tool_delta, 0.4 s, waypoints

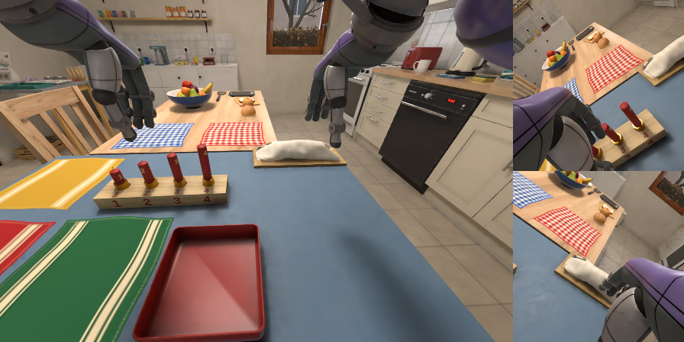R 115 112 301, 0 100 0, -5 0 100, 96, tips 15 -12 123, 21 106 124, 4 107 126, -13 106 121. L -175 93 251, 0 100 0, 6 0 -100, 30, tips 15 -24 124, 21 -69 125, 4 -70 125, -13 -70 122. Base. Camera 336, 0 57 82, 100 0 0

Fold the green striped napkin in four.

R500500500t500500501i500500500m500499500r500500500 L501499500500500500501t500500500i500500501r500500500 B491532500
